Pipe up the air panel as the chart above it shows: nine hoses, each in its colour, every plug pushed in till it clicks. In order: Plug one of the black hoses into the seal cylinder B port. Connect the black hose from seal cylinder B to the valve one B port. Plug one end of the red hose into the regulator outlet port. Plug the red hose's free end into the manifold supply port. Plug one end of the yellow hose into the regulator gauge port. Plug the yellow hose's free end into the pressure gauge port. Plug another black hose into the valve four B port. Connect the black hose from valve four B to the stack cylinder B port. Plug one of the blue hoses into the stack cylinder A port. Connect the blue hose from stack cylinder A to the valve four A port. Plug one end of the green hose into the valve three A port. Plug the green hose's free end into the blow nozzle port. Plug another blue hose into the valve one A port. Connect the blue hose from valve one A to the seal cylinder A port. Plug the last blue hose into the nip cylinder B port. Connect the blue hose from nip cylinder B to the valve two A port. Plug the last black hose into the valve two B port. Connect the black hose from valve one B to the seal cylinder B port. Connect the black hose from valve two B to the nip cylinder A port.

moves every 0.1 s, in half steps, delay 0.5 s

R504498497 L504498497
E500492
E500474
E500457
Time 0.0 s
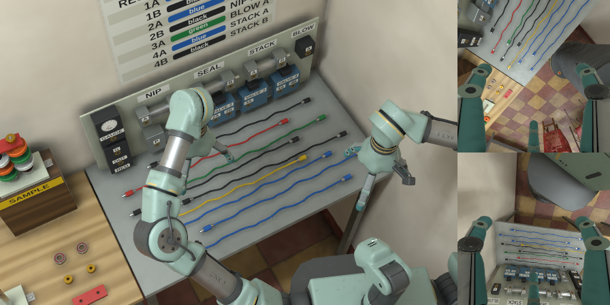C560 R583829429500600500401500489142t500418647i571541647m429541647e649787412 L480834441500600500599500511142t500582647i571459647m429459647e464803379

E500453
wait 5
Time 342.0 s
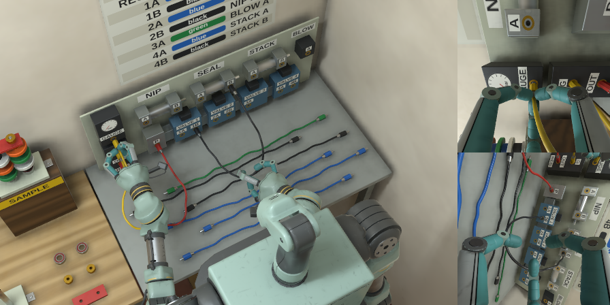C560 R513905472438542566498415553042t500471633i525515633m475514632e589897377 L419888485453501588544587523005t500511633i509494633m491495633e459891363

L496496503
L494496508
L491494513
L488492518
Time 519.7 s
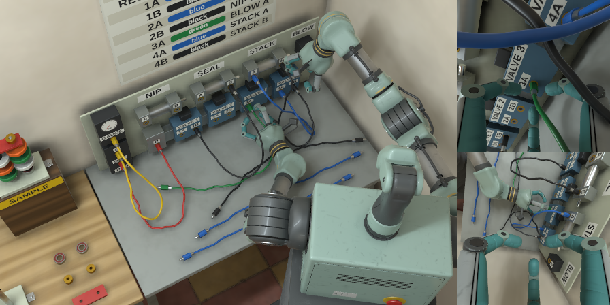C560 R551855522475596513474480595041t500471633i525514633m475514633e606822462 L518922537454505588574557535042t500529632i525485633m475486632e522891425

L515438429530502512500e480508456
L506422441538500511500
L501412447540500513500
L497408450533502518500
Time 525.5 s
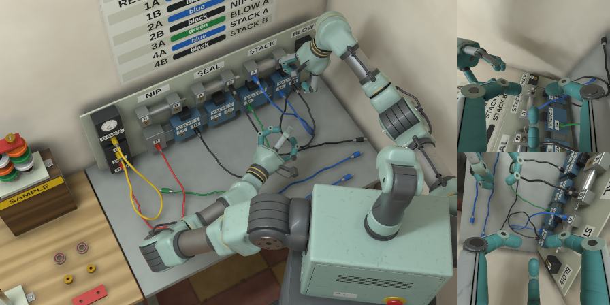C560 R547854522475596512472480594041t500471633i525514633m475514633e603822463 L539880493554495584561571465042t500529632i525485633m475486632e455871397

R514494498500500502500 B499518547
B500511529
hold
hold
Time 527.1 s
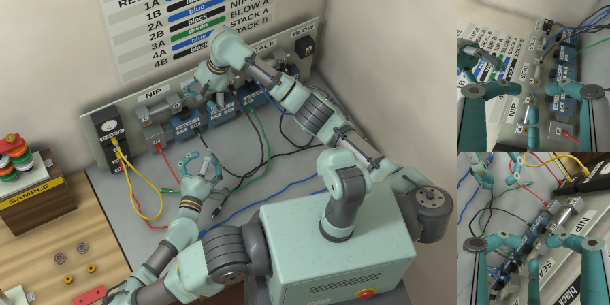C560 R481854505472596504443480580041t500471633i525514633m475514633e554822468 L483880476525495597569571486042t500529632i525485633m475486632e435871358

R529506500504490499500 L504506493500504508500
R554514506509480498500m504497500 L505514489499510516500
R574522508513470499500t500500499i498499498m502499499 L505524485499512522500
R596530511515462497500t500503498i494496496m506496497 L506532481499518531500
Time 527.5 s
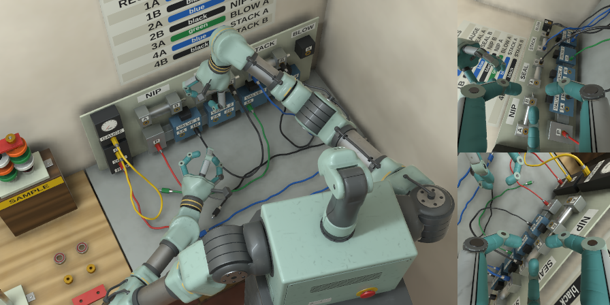C560 R482855506472596504444480580041t500471633i525514633m475514633e555822468 L484880476525495597569571486042t500529632i525485633m475486632e435871358

R610536512517456498500t500499499i498499499m502499499 L507540475501522535500
R616538511517452496500t500503498i494496497m506497497 L506544473499524541500
R618540511517452496500t500499501i503502502m498501502 L504546470499526543500
R618540511517452496500t500500501e597562507 L504548470496526544500
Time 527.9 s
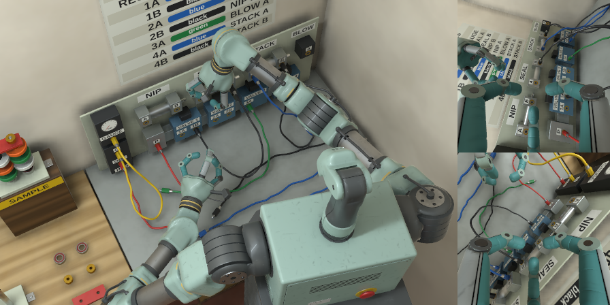C560 R485856506472596504440479577032t500477633i520512633m478513633e557825469 L484882475527496596566573485042t500529632i525485633m475486632e435870358

R616544511517452496500e591564497 L504546472496526546500
R608554503517450496500e583570487 L505544477492526545500
R596566492516450493500e573572477 L504538480490524545500
R580584479514450493500e561578466 L505530489484522544500
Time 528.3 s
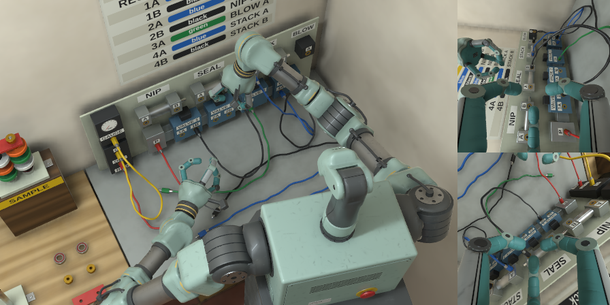C560 R501861508472596507424474560026t500477631i517510631m482510631e572836473 L485888472537502593550584478042t500529632i525485633m475486632e431866358

R568598468510450492500e547584453 L504526493480520543500
R558610459508450492500 L505520497477520542500
R551616454508448492500 L502518500475518542500
R544614456508448492500 L500516502473516541500
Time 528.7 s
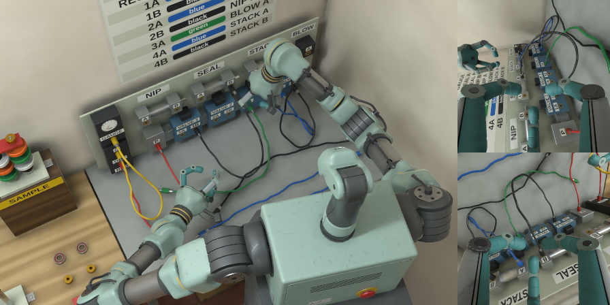C560 R519869510472596509411471534029t500477632i520511632m480511633e588847473 L485896467548514587524593471042t500529632i525485633m475486632e425859361

R537608461508448492500e518570438 L499516506472514543500
R525594469510448492500 L499516506472514543500
R515582477510448494500 L501518506472514543500
R503568484511450494500 L499518504472514543500
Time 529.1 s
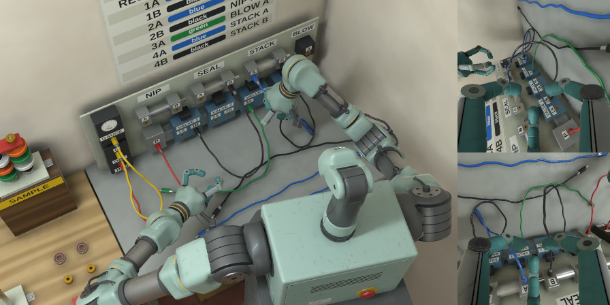C560 R529881507473596508404473510029t500477632i520511632m480511633e598860467 L486901466552531579501593462042t500529632i525486633m475486632e426859360

R498562489511450496500 L501518504472514543500
R494558490513448497500 L501516504472516545500
R493556492513448497500 L503516505472516545500
R493550492511452496500 L501516504472516545500
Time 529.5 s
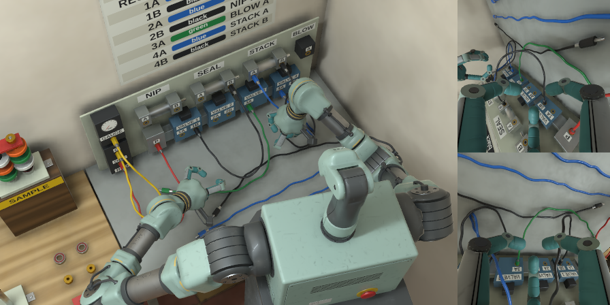C560 R537902500476597505405478477029t500477632i520511632m480511633e602872457 L486906466548557567474582449042t500529632i525486633m475486632e427861365

R493544492511458496500 L503518505472516543500
R495534493509466498500 L501518506472516543500
R497524493506476499500 L503518507472514543500
R501512496 L503518507472514543500
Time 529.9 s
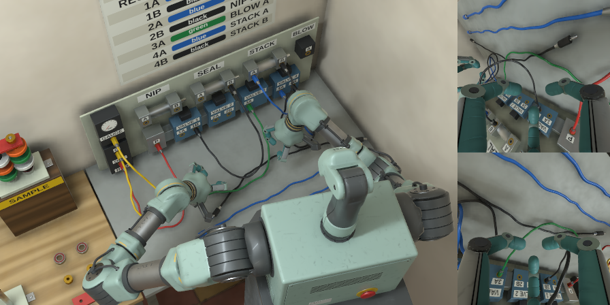C560 R536913498478597504415482451029t500477632i520511632m480511633e602876452 L485910467537576553452565441042t500529632i525486633m475486632e427862376

R502504498502494500500 L503516505473514541500
L503514505476514536500
L502510502481512531500
L502508502487508524500
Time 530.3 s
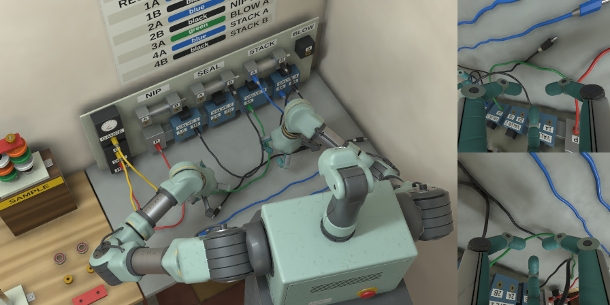C560 R535921497479598504430488430030t500477632i520511632m480511633e601877451 L485913468522590538434542438042t500529632i525486633m475486632e430862389

L502506500490506518500
hold
hold
hold
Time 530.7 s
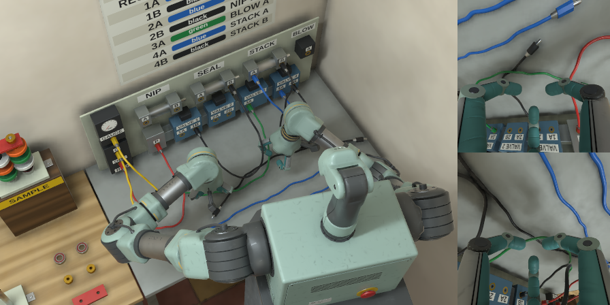C560 R535923497478598504434489426030t500477632i520511632m480511633e601878450 L484917468503597523423516439042t500529632i525486633m475486632e435862403

hold
R495508497
R488520497
R477538495
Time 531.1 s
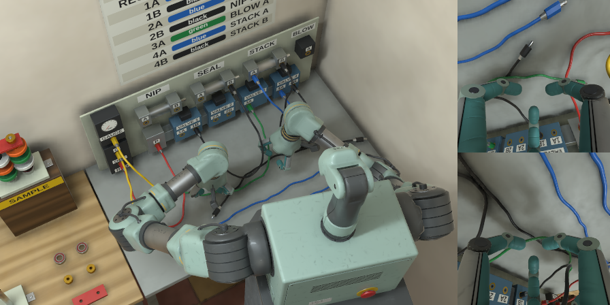C560 R535923497478598505434489426030t500477632i520511632m480511633e601878450 L484919469492598516419503442042t500529632i525486633m475486632e439862410

R473548494498498500500
R473550494
R479546495
R488534497
R493524496
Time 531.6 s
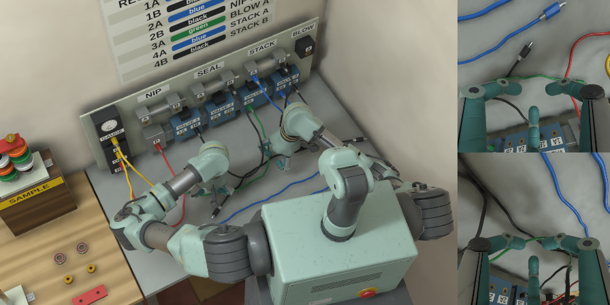C560 R534924497478598505434489426030t500477632i520511632m480511633e601878450 L484919469492598516419503442042t500529632i525486633m475486632e439862410

hold
R501504496
hold
Rt500505500i497498500m504498500
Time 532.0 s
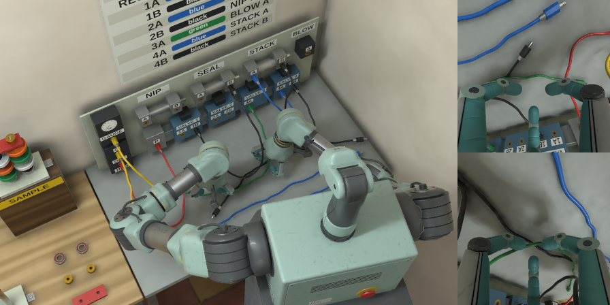C560 R530932496479598503434488425030t500477632i520511632m480511633e596878449 L484919469492598516419503442042t500529632i525486633m475486632e439862410

R502498498i496498500
Rt500505500i496498500m505497500
Rt500504500i496498500m505497500
Ri496497500m505497500
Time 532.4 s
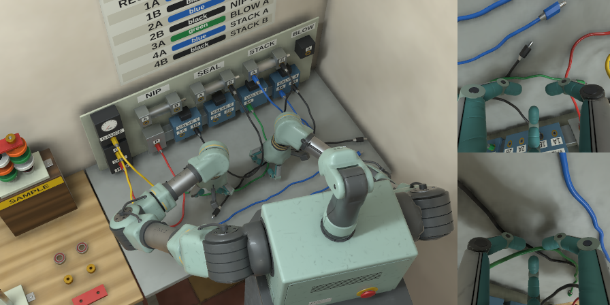C560 R529935496479598503434488425030t500477632i520511632m480511633e595879448 L484919469492598516419503442042t500529632i525486633m475486632e439862410

Rt500503500i496497500m505497500
Rt500504500i496497500m505497500
Ri495498500m505497500
Rt500504500i495498499m505497499
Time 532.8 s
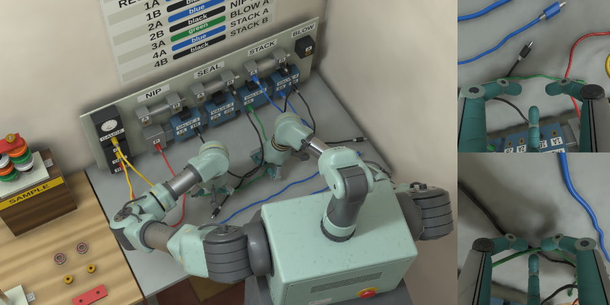C560 R529936496479598503434488425021t500482632i517510632m484509633e595879448 L484919469492598516419503442042t500529632i525486633m475486632e439862410

Rt500505500i494497499m506497499
Rt500501500i494497499m502499499
Rt500501499i498499498m502498498
Rt500504497i494497495m506496495
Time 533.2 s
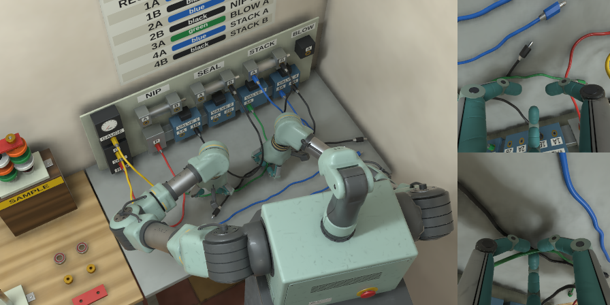C560 R529936496479598503434488425012t500486632i513507633m489506633e595879448 L484919469492598516419503442042t500529632i525486633m475486632e439862410

Rt500507496i491495493m510494493
Rt500509495i489494492m512493491
hold
hold
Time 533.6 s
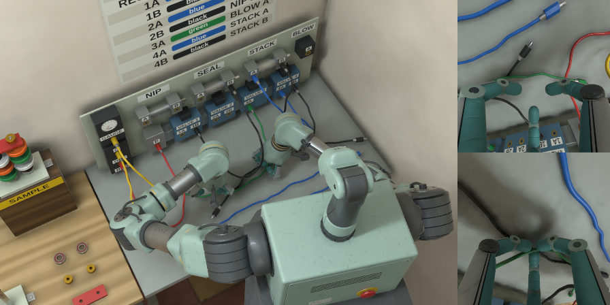C560 R529936496479598503434488425008t500488634i511506635m491506635e595879448 L484919469492598516419503442042t500529632i525486633m475486632e439862410

hold
hold
hold
hold
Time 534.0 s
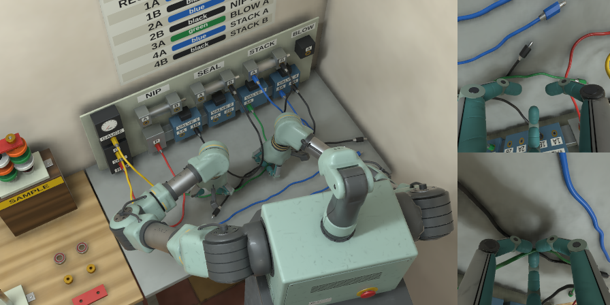C560 R529936496479598503434488425006t500489633i511506634m491505634e595879448 L484919469492598516419503442042t500529632i525486633m475486632e439862410

hold
R504496499
R508496502500496500500
R515496507500490500500
R526494514500480500500
R538494521500470500500
R549492529500460500500
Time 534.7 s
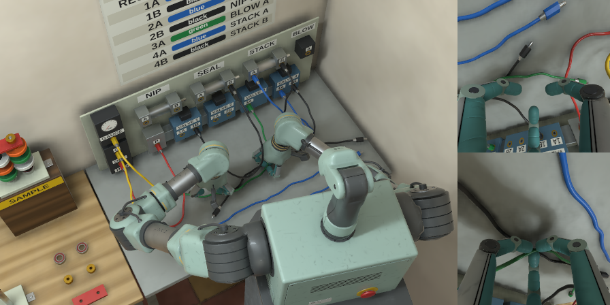C560 R529936496479598503434488425006t500489632i511506634m492505634e595879448 L484919469492598516419503442042t500529632i525486633m475486632e439862410

R558492535500454502500
R561490538500450502500t500506496
R562492536500448502500
R558490535502452500500
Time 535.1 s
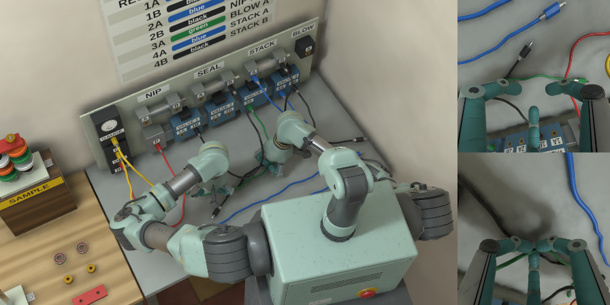C560 R531936497479598502439488421006t500489632i511506634m491505634e596878449 L484919469492598516419503442042t500529632i525486633m475486632e439862410

R551492530502458500500
R540492523500466500500
R530494515500476500500
R517494508500486500500
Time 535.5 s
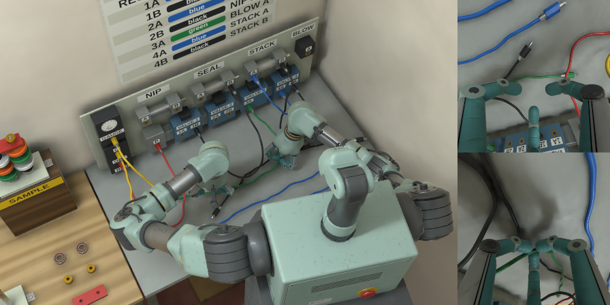C560 R540935503478598496461488409006t500489632i511506634m491505634e601875454 L484919469492598516419503442042t500529632i525486633m475486632e439862410

R510496502
hold
hold
hold
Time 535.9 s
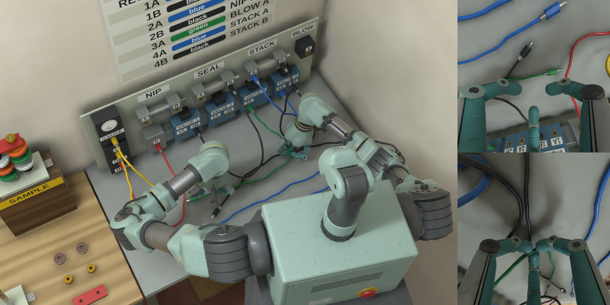C560 R547934508479597492483488402006t500490632i511506634m492505633e605871458 L484919469492598516419503442042t500529632i525486633m475486632e439862410

hold
hold
R500498498
hold
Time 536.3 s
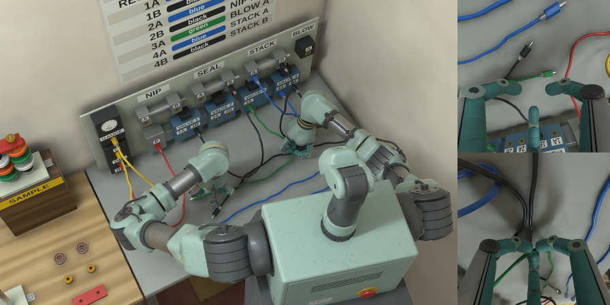C560 R549934509480598491487488402006t500490632i511506634m492505633e605870459 L484919469492598516419503442042t500529632i525486633m475486632e439862410

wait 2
R502496498 L498502500500496500500
R508496500 L494508499498492498500
R516494501 L489518502498484498500
R521494505 L485526503499478496500
R526494504e506500501 L481530504499472496500
R526494504 L481532502499472494500
R524494503 L483526502499476496500
R520496502 L488520499499482496500
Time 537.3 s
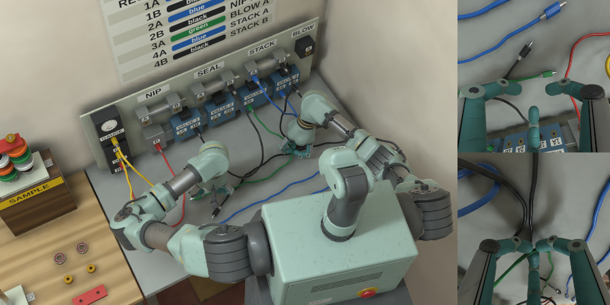C560 R549934509480598491487488402006t500490632i511506634m492505633e605870459 L484919469492598515420503440042t500529632i525486633m475486632e439862410

L494510501
R511498498
hold
hold
